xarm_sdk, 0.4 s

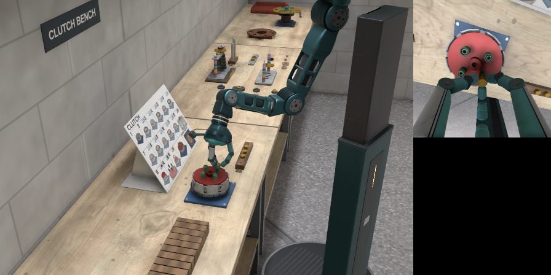R 243 425 973, 0 0 -100, 20 -98 0, 18, tips 0 -17 152, 16 9 153, -15 9 153. Base. Camera -763 1592 1905, 59 -65 -47, -75 -67 -2
arm.set_servo_cartesian([243.3, 424.5, 973.0, -180.0, 0.0, 11.6])
arm.set_gripper_position(106)
arm.move_thumb(0.0, -17.1, 152.1)
arm.move_index(15.7, 9.1, 152.5)
arm.move_middle(-14.9, 8.6, 152.7)
base.move(0.0, 0.0, 0.0)

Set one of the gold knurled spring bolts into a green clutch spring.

arm.set_servo_cartesian([258.1, 377.4, 994.0, -177.5, 0.7, 12.1])
arm.set_gripper_position(183)
arm.move_thumb(0.0, -23.8, 152.2)
arm.move_index(21.1, 12.3, 152.5)
arm.move_middle(-21.2, 11.8, 152.7)
